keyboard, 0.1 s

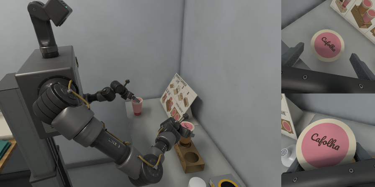R 239 713 825, 56 64 53, 69 0 -73, 84. L -85 699 1218, 50 74 45, 67 0 -74, 110. Base. Camera 863, -2 47 88, 100 4 0

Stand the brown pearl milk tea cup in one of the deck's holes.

R> f11 x10 L> d6 f9 w6
